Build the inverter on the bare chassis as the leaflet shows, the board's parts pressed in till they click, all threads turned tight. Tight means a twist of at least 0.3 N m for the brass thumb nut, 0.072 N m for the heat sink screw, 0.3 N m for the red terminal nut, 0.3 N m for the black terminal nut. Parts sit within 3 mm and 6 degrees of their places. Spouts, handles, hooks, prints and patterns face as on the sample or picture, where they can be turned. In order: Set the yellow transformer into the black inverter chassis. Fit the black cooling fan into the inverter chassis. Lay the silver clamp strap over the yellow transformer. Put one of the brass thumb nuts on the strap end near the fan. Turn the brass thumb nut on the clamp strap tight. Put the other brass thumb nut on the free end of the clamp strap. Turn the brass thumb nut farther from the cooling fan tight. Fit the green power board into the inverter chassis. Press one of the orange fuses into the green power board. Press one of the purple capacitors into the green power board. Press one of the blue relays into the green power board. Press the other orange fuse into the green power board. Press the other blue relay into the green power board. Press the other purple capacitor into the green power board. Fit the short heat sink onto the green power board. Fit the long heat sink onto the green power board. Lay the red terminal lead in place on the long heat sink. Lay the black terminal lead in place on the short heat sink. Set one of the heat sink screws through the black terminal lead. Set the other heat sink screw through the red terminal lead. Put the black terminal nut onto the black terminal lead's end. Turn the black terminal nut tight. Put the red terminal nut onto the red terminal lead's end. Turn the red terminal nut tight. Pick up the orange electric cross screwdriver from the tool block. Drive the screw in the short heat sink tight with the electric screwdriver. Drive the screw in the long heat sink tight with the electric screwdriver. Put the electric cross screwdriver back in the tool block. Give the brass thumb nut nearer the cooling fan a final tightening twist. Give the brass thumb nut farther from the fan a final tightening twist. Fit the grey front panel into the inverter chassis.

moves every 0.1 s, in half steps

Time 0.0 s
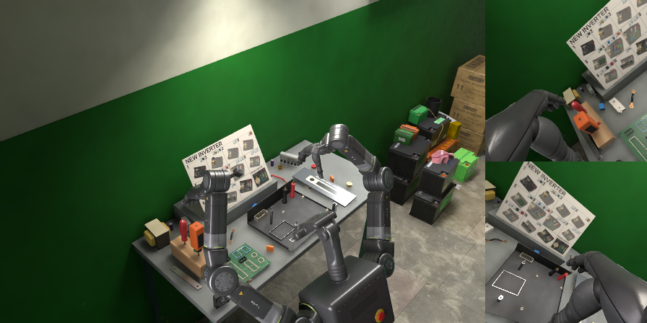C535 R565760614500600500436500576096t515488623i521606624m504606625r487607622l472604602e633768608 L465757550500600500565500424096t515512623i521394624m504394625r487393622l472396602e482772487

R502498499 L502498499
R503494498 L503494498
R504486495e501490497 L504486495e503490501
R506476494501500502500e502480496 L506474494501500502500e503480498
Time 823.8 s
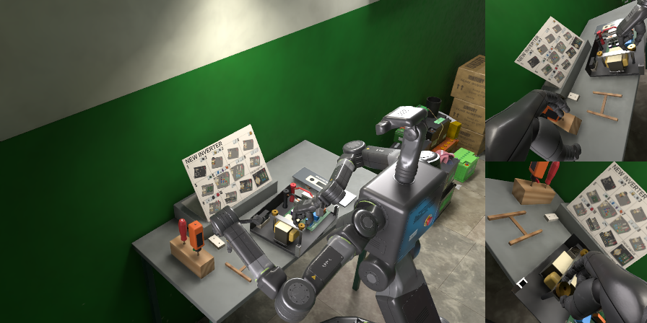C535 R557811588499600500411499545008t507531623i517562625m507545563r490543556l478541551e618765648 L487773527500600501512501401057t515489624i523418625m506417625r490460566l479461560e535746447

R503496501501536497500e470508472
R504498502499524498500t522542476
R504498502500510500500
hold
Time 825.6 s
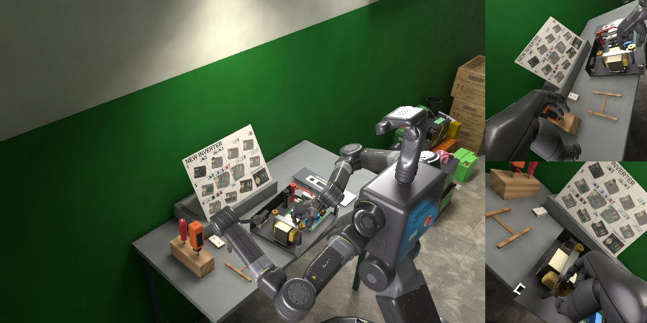C535 R558811588500600500418500557020t514523624i516571625m506544572r490541563l479539558e615767645 L487773527500600501512501401057t515489624i523418625m506417625r490460566l479461560e535747447

Rm500500502r500500502
Rm500500501r500500501
R501496502
R501488502
R503482501
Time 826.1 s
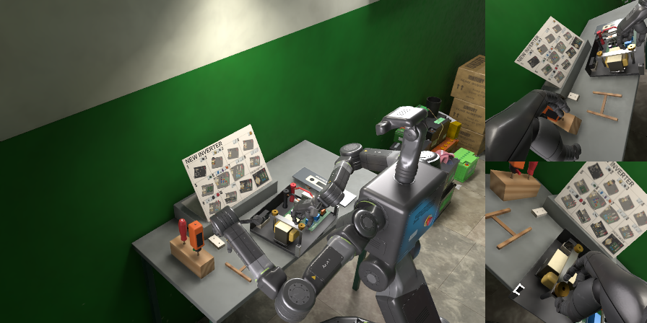C535 R557810588500600500418500557019t514523624i515571625m506544574r490540566l479539559e614766645 L487773527500600501512501401057t515489624i523418625m506417625r490460566l479461560e535747447

R503486501
hold
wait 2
Rt501498501i500503500m500500501
Rt500485502i500519499m499502509r500499505l500500501
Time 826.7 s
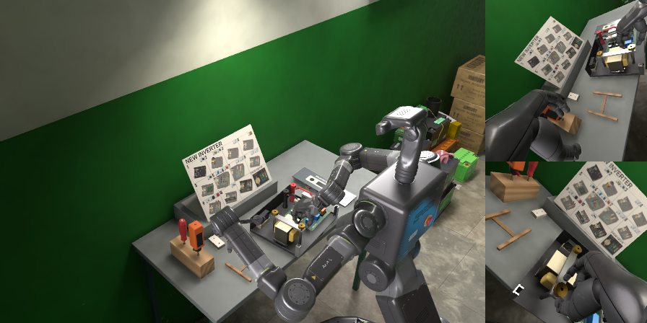C535 R558809588500600500418500557019t514523624i515571625m506544574r490540566l479539559e614766645 L487773527500600501512501401057t515489624i523418625m506417625r490460566l479461560e535747447

Rt498465498i500534495m498525534r498509529l500500515
Rt498452488i502547486m497565538r496544547l497520540
Rt499458483i503540483m499579521r496580535l492562539
Rt500473484i503524487m500558501r498576511l488583509
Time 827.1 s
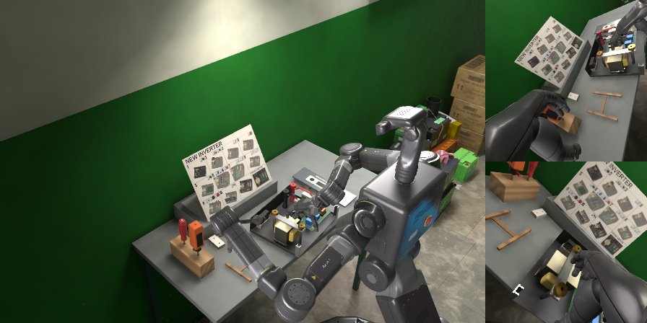C535 R558809588500600500418500557096t513482620i516613617m504585615r487563608l478546590e614766645 L487773527500600501512501401057t515489624i523418625m506417625r490460566l479461560e535747447

Rt502488490i504510493r502543494l492561488
Rm500511496r502517492l500525483
Rr501509494l502507493
R501486502t501506506i501495505m500497505r500497504l503495505
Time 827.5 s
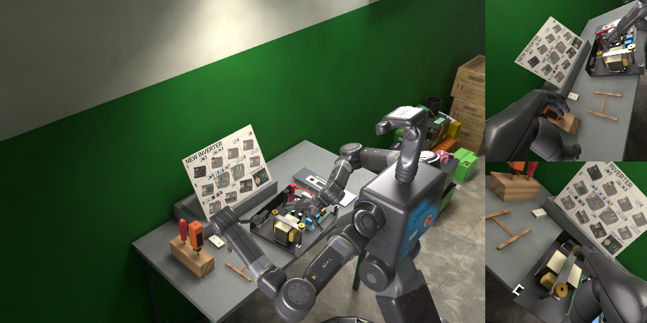C535 R558809588500600500418500557096t515464606i521629607m504630609r488627607l470619590e614766645 L487773527500600501512501401057t515489624i523418625m506417625r490460566l479461560e535747447

R501462502t500512509i500489509m500488509r500490509
R506444513500494500500t500512509i500489509m500487510r500488509
R514438534500486500500t500510506i500490507m500494504r500495504l500498502
R523456561500478500500i500496503m500496503r500497502e558460560
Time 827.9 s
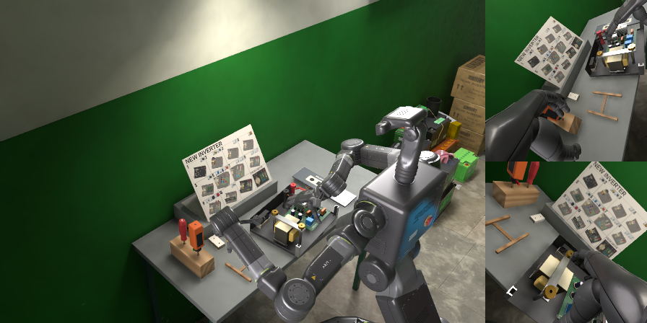C535 R559799591500600500415500553096t515476616i521618617m504618619r488617615l472613596e616761649 L487773526500600501512501401057t515489624i523418625m506417625r490460566l479461560e535747447

R532484584500470500500t500502502i500499500m500498501
R537506595499464498500t500506502i500493502m500493502
R537512598499462498500t500496497i500499501m500499500
R534512594500462500500t500498499m500501500
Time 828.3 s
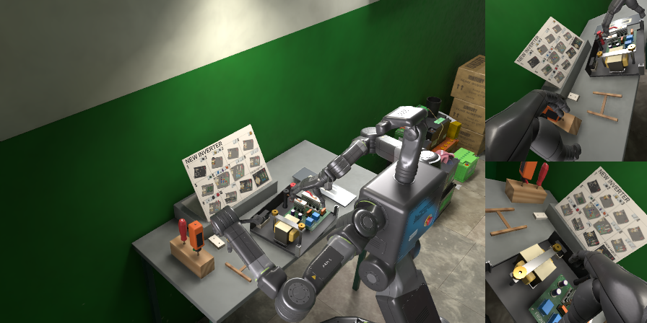C535 R565798607501600500406501534096t515482619i521613619m504613620r488616616l472613596e641756664 L487773527500600501512501401057t515489624i523418625m506417625r490460566l479461560e535747447

R535512592500462500500t500509503i500501500m500499501
R534512590500462500500t500526507i500491503m500493502
R534512590500462500500t500499500i500501500m500501500
R535512592500462500500t500489496i500503499e586474504
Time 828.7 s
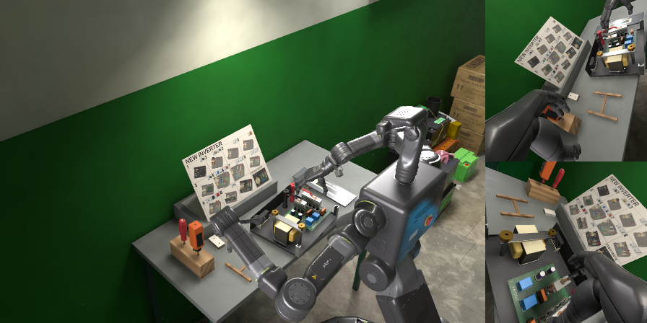C535 R572800627501600500400501506096t515494623i521610620m504610621r488616616l472613596e666753669 L487773526500600501512501401057t515489624i523418625m506417625r490460566l479461560e535747447

R533512593502462499500t500485495
R532512591502464499500
R534512590499462498500
R535512592499462498500
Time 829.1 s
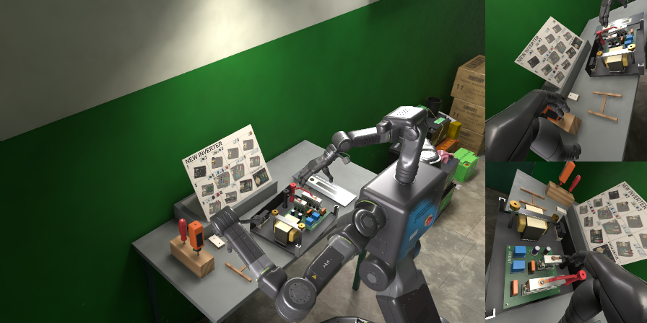C535 R579803647502600501402502479096t515479618i521615619m504615620r488616616l472613596e679749668 L487773527500600501512501401057t515489624i523418625m506417625r490460566l479461560e535747447

R535512592500462500500
R536514593502460499500
R534514594502460499500
R534518594502460499500
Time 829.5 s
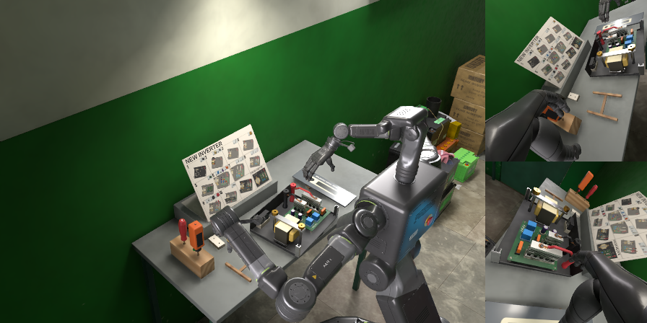C535 R588807669502600501414503449096t515479618i521615619m504615620r488616616l472613596e681751668 L487773527500600501512501401057t515489624i523418625m506417625r490460566l479461560e535747447

R534522594502462499500
R530542580502468499500e463516502
R520568554502480499500e467520500
R511576528502490499500
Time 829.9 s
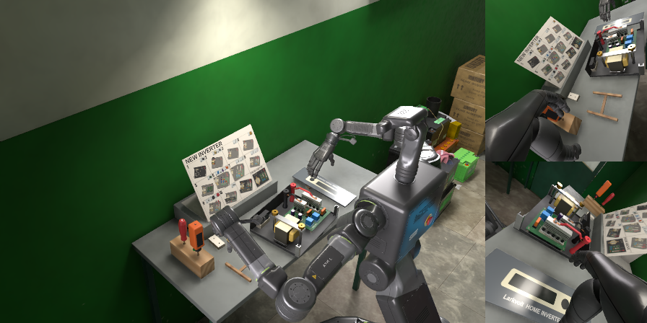C535 R594816685502600502428503431096t515479618i521615619m504615620r488616616l472613596e674755668 L487773527500600501512501401057t515489624i523418625m506417625r490460566l479461560e535747447

R506562510
R502538503
hold
hold
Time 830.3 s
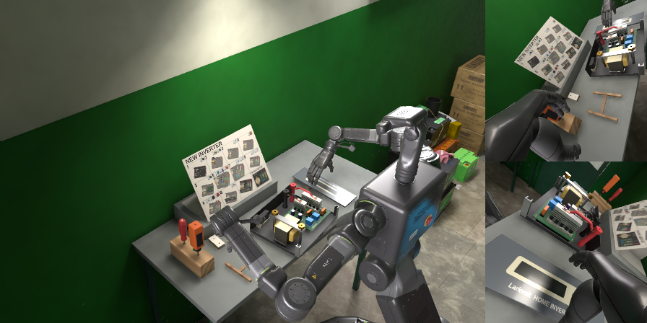C535 R594825687503600502429503430096t515479618i521615619m504615620r488616616l472613596e671759667 L487773527500600501512501401057t515489624i523418625m506417625r490460566l479461560e535747447

R502498499
hold
R503506498501498502500
R507520496505494504500
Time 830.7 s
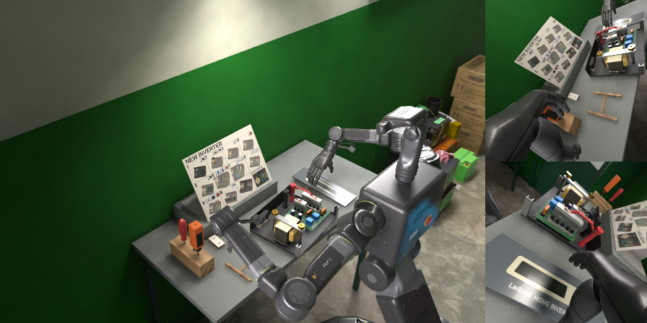C535 R594827687502600503429504429096t515479618i521615619m504615620r488616616l472613596e672759667 L487773527500600501512501401057t515489624i523418625m506417625r490460566l479461560e535747447

R510532494508492505500
R509540496508494505500
R506538498505496504500
R502532499
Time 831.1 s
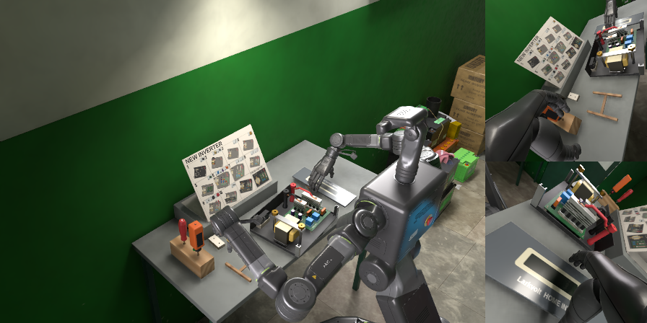C535 R596835686499600508432505427096t515479618i521615619m504615620r488616616l472613596e673762666 L487773527500600501512501401057t515489624i523418625m506417625r490460566l479461560e535747447

R502520499
hold
R501500502
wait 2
Rt499501501i501496502m500496503r499496503
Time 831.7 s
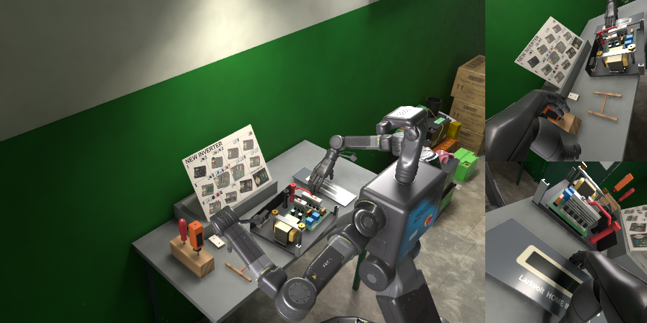C535 R596837686499600508432505427096t515479618i521615619m504615620r488616617l472613596e673764666 L487773527500600501512501401057t515489624i523418625m506417625r490460566l479461560e535747447

Rt500511505
Rt501510504i500496502m500495503r500496503
Rt502508504i500496503m500494503r500497502
Rt502516505i500496502
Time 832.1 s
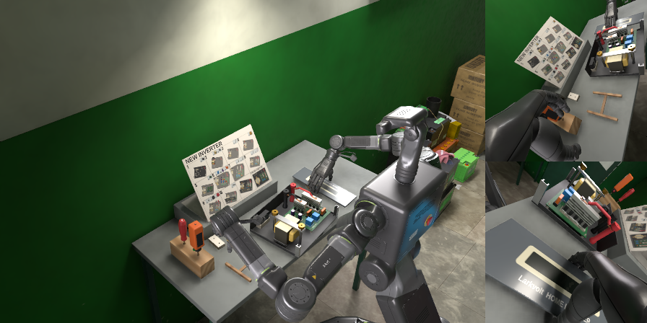C535 R595836686498600508432505427096t516489623i522610622m504610624r487611620l472613596e673764666 L487773527500600501512501401057t515489624i523418625m506417625r490460566l479461560e535747447

Rt501520505i500496502m500501501
Rt501520504i499496502m500494501
Rt500520503i499496502m500492501
Rt500520502i499496502m500490501r500499500
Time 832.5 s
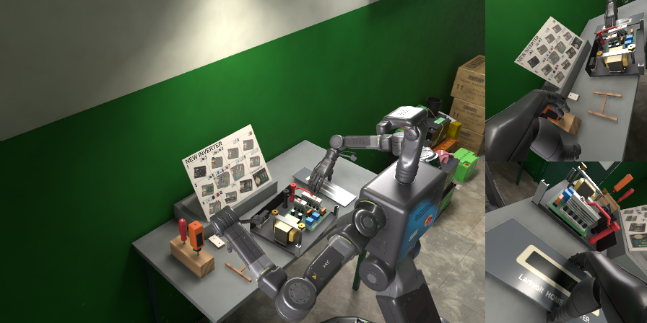C535 R596836686498600508432505427096t517498626i521612621m504609625r487611620l472613596e673764666 L487773527500600501512501401057t515489624i523418625m506417625r490460566l479461560e535747447

Rt499521502m500489501r501498501
Rt498521502i500496502r501497501
Rt497521502i500496502r502496501
R502500499i501496502r502495501
R502492499
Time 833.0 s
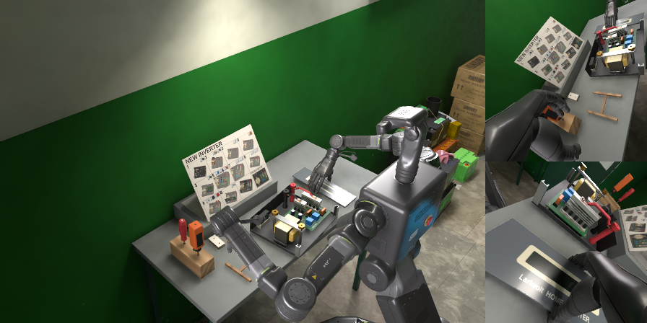C535 R596836686499600508432505427096t516499626i521614620m504609625r488610620l472613596e673763666 L487773527500600501512501401057t515489624i523418625m506417625r490460566l479461560e535747447

R500482500
R498476501
R500476500
R502484499
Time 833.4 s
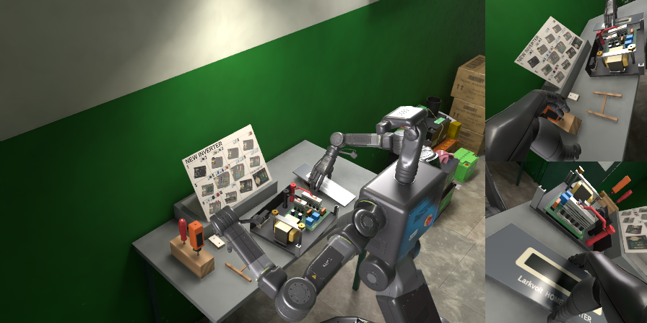C535 R596832686499600508432505427096t515499626i522614621m503609625r488610620l472613596e674762666 L487773527500600501512501401057t515489624i523418625m506417625r490460566l479461560e535747447

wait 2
R501498502
R501496502e497492502
R500490500496500498500
R501484502495500496500
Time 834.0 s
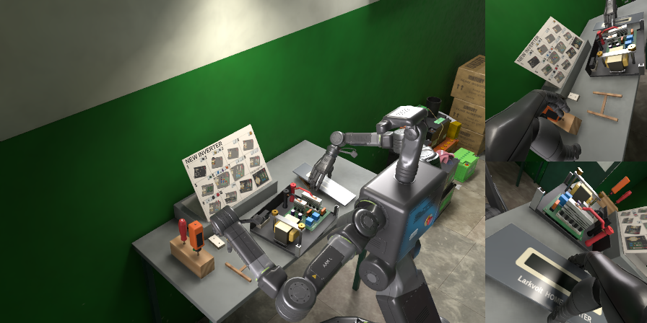C535 R596831686499600507432505427096t515499626i522614621m503609625r488610620l472613596e674761667 L487773527500600501512501401057t515489624i523418625m506417625r490460566l479461560e535746447

R500482500494500494500
R498482501494502494500
R500488500
hold
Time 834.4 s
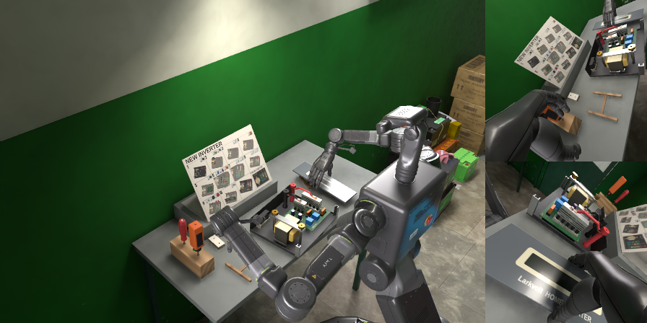C535 R595828686503600503432504427096t515499626i522614621m503609625r488610620l472613596e672760667 L487773527500600501512501401057t515489624i523418625m506417625r490460566l479461560e535746447

hold
hold
R501474497498502501500
R496450491497506502500
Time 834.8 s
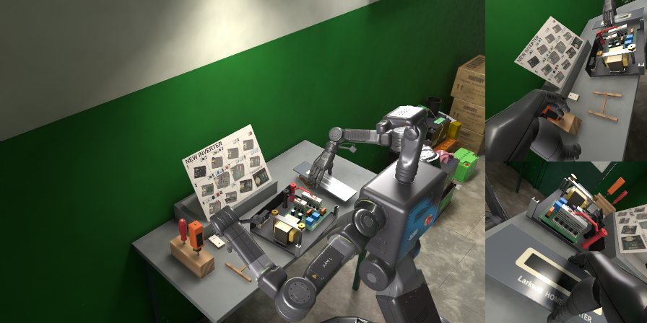C535 R595825685502600503431504428096t515499626i522614621m503609625r488610620l472613596e672759667 L487773527500600501512501401057t515489624i523418625m506417625r490460566l479461560e535747447

R493448471492514510500
R492460450486524516500
R493468441483528518500
R488468441484528520500
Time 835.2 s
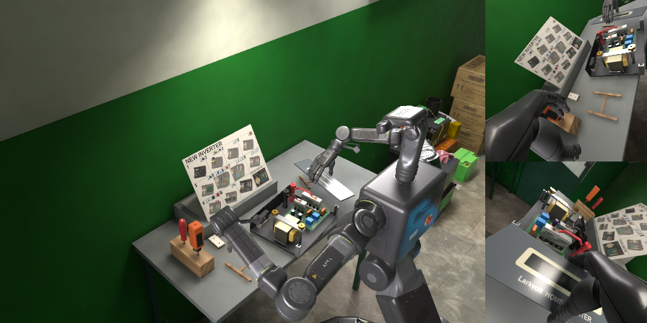C535 R593817675491599494420489441096t515499626i522614621m503609625r488610620l472613596e682757666 L487773527500600501512501401057t515489624i523418625m506417625r490460566l479461560e535746447

R485470443487528520500e553490490
R482470445487528520500
R478470447485528521500
R478472450488528522500
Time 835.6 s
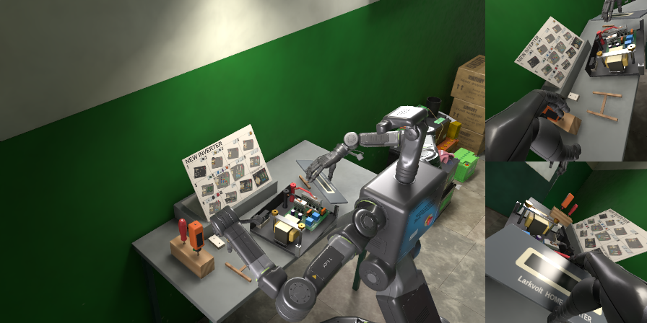C535 R588811664476596488413474458096t515499626i522614621m503609625r488610620l472613596e692756664 L487773527500600501512501401057t515489624i523418625m506417625r490460566l479461560e535747447

R475472454491530523500
R473470453491530523500
R472472456493528523500
R471474462495526522500
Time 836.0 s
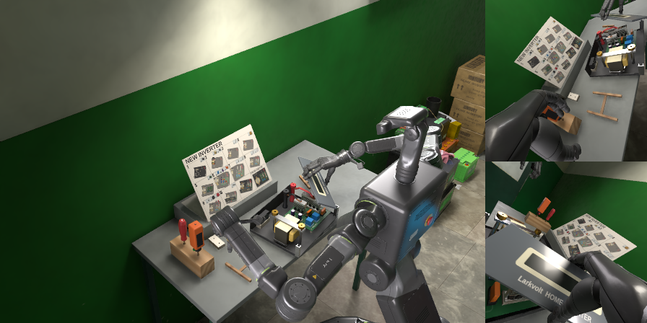C535 R581805653456590491412456482096t515499626i522614621m503609625r488610620l472613596e698755662 L487773527500600501512501401057t515489624i523418625m506417625r490460566l479461560e535747447

R477478472496520517500
R483482478496512512500
R487488480498508511500
R489490483497508509500e505538490
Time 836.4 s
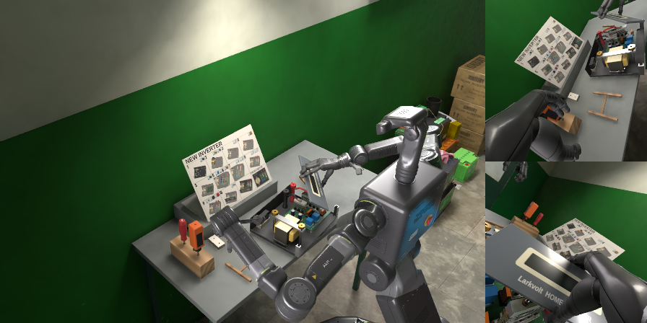C535 R577801648447585494416447491096t515499626i522614621m503609625r488610620l472613596e697755662 L487773527500600501512501401057t515489624i523418625m506417625r490460566l479461560e535747447

R490490488498510508500e507546486
R487486487499512510500e503556482
R480486480499516513500e501578471
R472480471499522517500e491600460
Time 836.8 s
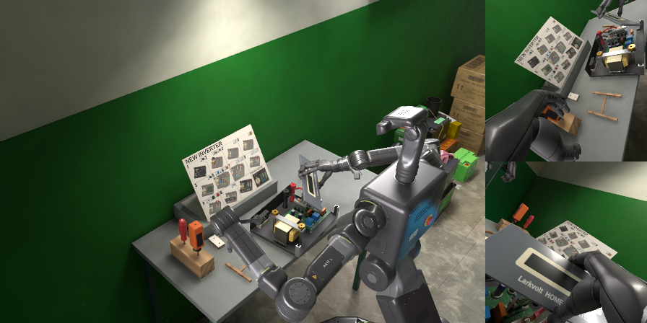C535 R573798644440580498420440500096t515499626i522614621m503609625r488610620l472613596e698767658 L487773527500600501512501401057t515489624i523418625m506417625r490460566l479461560e535747447

R466474469501526523500
R461470468502528525500
R458470468503530524500
R456472469505530526500
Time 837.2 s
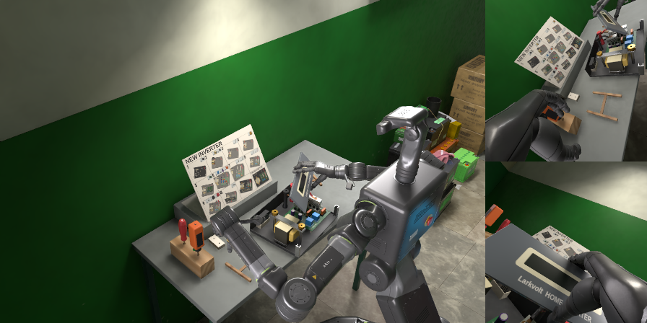C535 R563792637428569513433427515096t515499626i522614621m503609625r488610620l472613596e691793644 L487773526500600501512501401057t515489624i523418625m506417625r490460566l479461560e535747447

R453472471506530525500
R448472471508530523500
R446472475510528522500
R444472476510528522500e413556380
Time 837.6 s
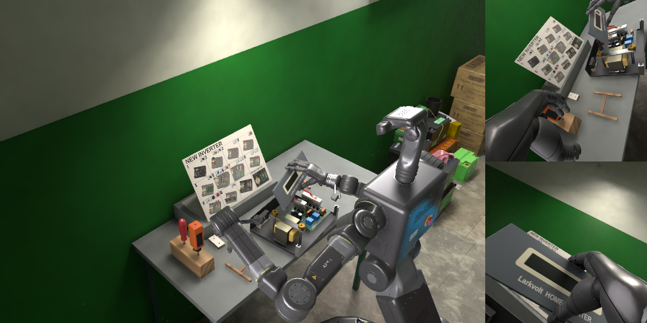C535 R552786632423554533451416523096t515499626i522614621m503609625r488610620l472613596e674814619 L487773526500600501512501401057t515489624i523418625m506417625r490460566l479461560e535747447

R444472479510528522500e416534399
R443474482510528522500e420518416
R454488484509520518500e441508445
R473508491506512510500e473502477
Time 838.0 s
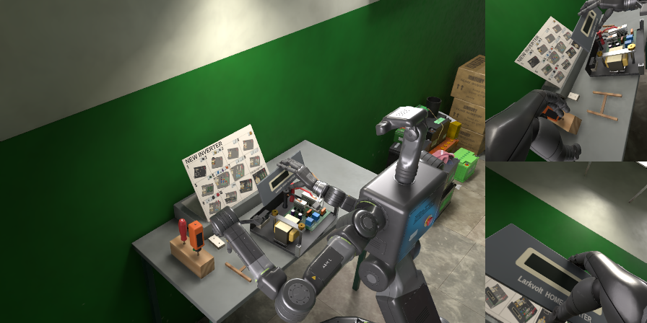C535 R541783628423541549467409525096t515499626i522614621m503609625r488610620l472613596e658819601 L487773526500600501512501401057t515489624i523418625m506417625r490460566l479461560e535747447

R489516498e492500495
R499506503501502502500e498498501
hold
hold
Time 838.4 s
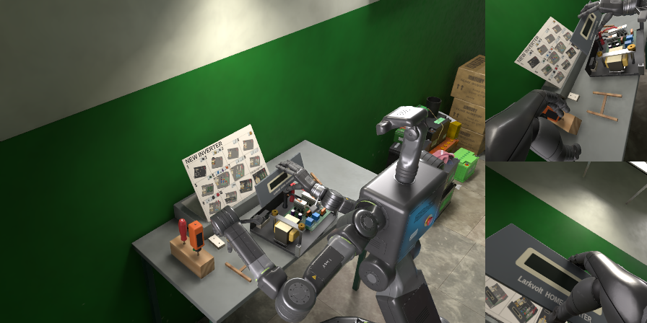C535 R540784628424540551469408525096t515499626i522614621m503609625r488610620l472613596e658819601 L487773527500600501512501401057t515489624i523418625m506417625r490460566l479461560e535746447

hold
hold
hold
R500500504
hold
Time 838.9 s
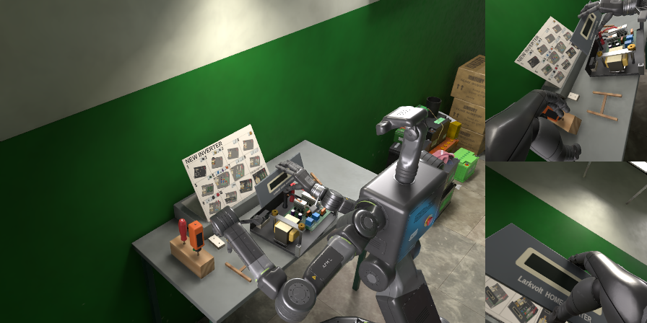C535 R540784628424540551468408525096t515499626i522614621m503609625r488610620l472613596e658819601 L487773526500600501512501401057t515489624i523418625m506417625r490460566l479461560e535747447

R500498504
hold
hold
L509494530497494499500t500496501i500503501m500503500
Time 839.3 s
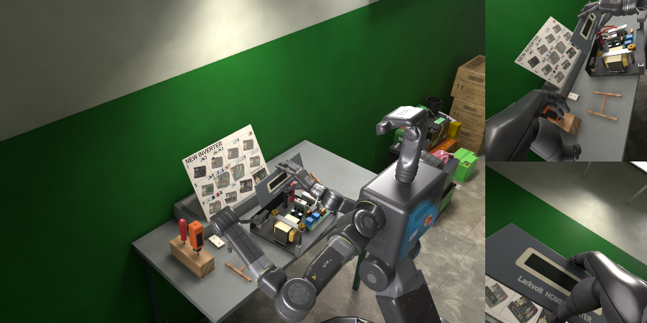C535 R540784629424540551468408525096t515499626i522614621m503609625r488610620l472613596e657819601 L487773526500600501512501401057t515489624i523418625m506417625r490460566l479461560e535747447

L519492559493486497500t500490501i500509501m500509500
L528490584491480497500t500498500i500501500m500502500
L533488600490476495500t501487498i500506499m500506499r500500499l500499499
L535486606490474495500t500499500i500504500m500502500r499500500l500499500
